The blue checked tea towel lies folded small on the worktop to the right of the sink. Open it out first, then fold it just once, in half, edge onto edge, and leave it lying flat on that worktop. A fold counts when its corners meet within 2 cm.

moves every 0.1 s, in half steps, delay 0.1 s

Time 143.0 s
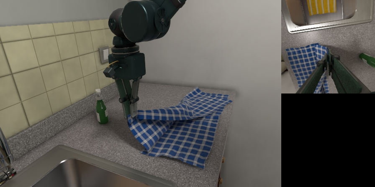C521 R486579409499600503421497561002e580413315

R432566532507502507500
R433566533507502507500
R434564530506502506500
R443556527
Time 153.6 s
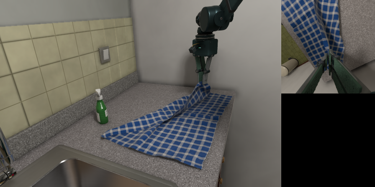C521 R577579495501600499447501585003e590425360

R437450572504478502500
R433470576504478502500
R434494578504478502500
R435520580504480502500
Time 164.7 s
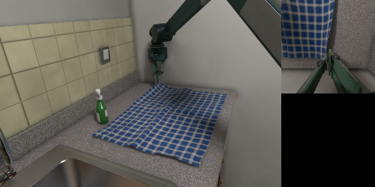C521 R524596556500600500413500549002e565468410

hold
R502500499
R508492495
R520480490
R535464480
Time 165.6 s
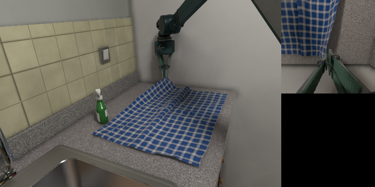C521 R536584549499600501413499549002e571457402

R565434461
R565434461
R566434462
R568440461
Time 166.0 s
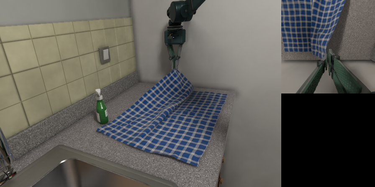C521 R553567539499600501413499549002e581442388

R573452458
R581476455
R582502454
R579530456
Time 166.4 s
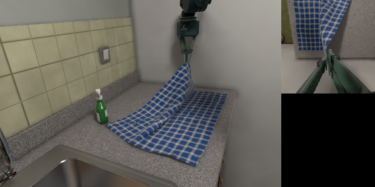C521 R567560530499600501413499549002e586436380

R573550462
R568564466
R568568466
R567568467
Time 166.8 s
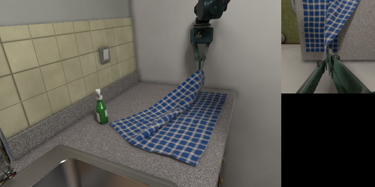C521 R584572522499600501413499549002e592433375

R568568468
R565568468
R565568468
R563566469
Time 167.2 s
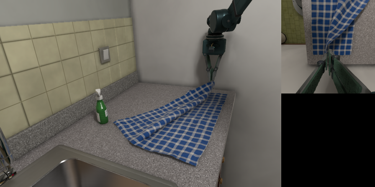C521 R598587514499600501413499549002e597433376

R560562471
R549554476
R540548481
R529538486
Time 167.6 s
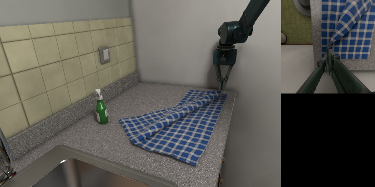C521 R611600508499600501413499549002e602435379

R522526490499500498528
R511512495
hold
hold
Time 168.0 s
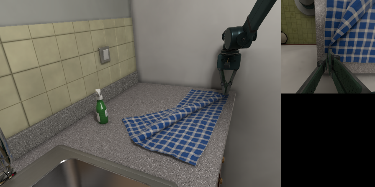C521 R615604507499600501413499549002e604436381

R500498500
R507500496
R515502490
R517502489
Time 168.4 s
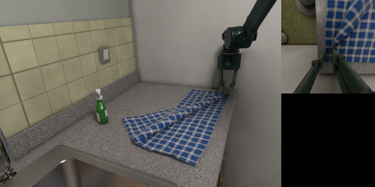C521 R616605506500600500413500549030e605436380

R515500490
R511500495
hold
R500500500
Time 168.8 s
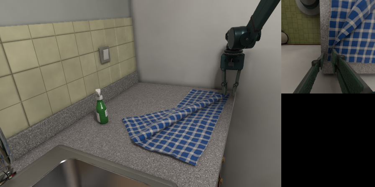C521 R618605504500600500413500549030e606436380

hold
R500498500
R500486500
R497468499
R485450495
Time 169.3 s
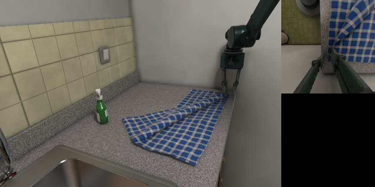C521 R618601504500600500413500549030e605434378

R468440487
R440448477
R414466470
R403476467
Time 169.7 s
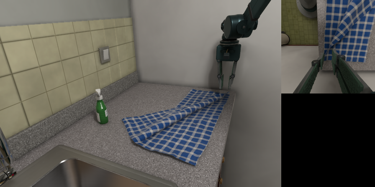C521 R608591501500600500413500549030e602430370

R404478464
R404478464
R404476464
R404478464
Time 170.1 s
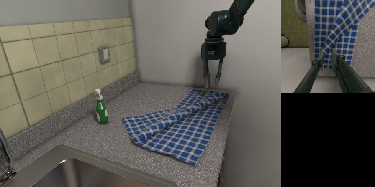C521 R585585492501600501413501549030e593424359

R404478464
R404478464
R404478464
R402480466
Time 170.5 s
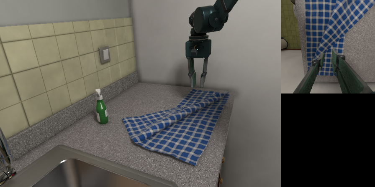C521 R563580484501600501413501549030e587421352

R402484466498502504505
R403490467498512504500
R401500468499522503511
R400508469499528503500
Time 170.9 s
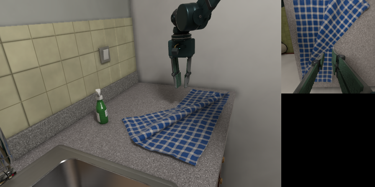C521 R544577477502600500416501554030e583420348

R400512469498532504518
R400514469499534506500
R400514469500534504524
R401514471499534503500
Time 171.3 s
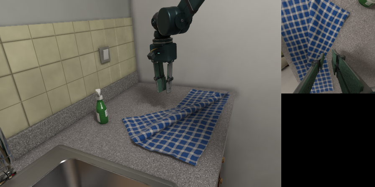C521 R522580470502600501432501573037e576421347

R399514472498534504514
R400512469499534506500
R400514469500534504507
R400514469499532503500
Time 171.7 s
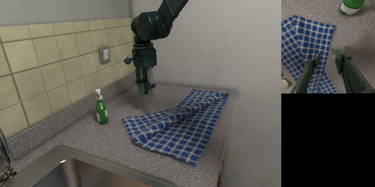C521 R500582463501600501453500588064e568423348

R403518472498532504503
R421530477498526504500
R443544485499518506500
R469544492500510504500
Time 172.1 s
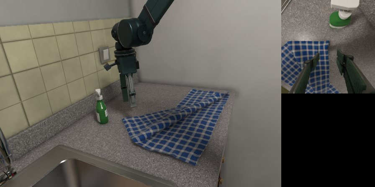C521 R482588458502600500473500596069e559426351

R489536498499504503500
R500520500
R501506502
hold
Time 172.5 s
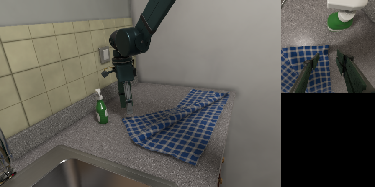C521 R479594457500600500476500597069e555429354

hold
hold
R498514494500500500486
R497530488500500500470
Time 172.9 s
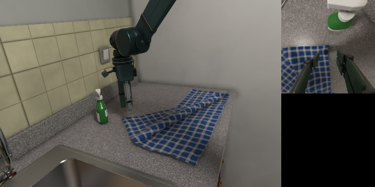C521 R479594457500600500476500597069e555429354

R496540486
R499544487
R499542491
R499534498
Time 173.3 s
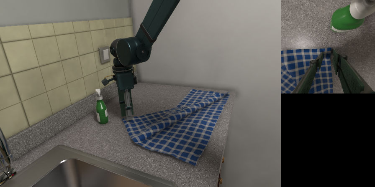C521 R478604454500600500476500597040e553431357

R500518500
hold
hold
hold
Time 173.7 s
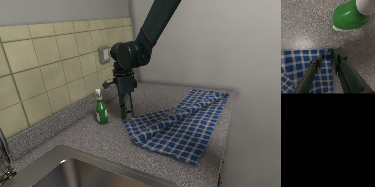C521 R478606454500600499476501597039e551432359

R499506503503498501460
R499504503503496501500
hold
R500504500
hold
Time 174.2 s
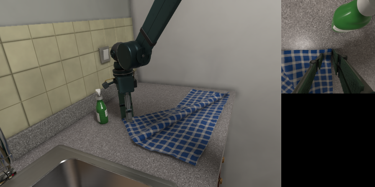C521 R478606454500600500474500597038e551432359

hold
R501502502500500500500
hold
hold
